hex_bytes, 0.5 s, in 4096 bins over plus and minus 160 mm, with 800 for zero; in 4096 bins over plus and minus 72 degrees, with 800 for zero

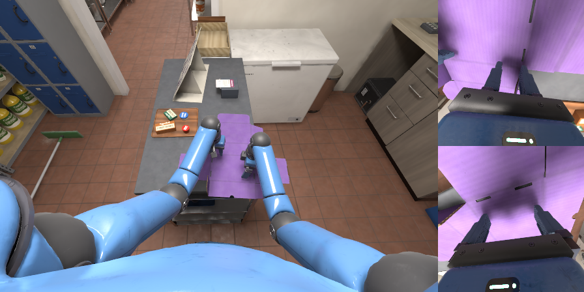R 132 809 409, -13 99 1, -16 -2 -99, 94. L -11 785 479, 10 99 3, -98 9 15, 38. Base. Camera 836, 0 84 55, 100 0 0

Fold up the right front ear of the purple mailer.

AFF93368E831801C8B97C9307698998347F9C21065800800800
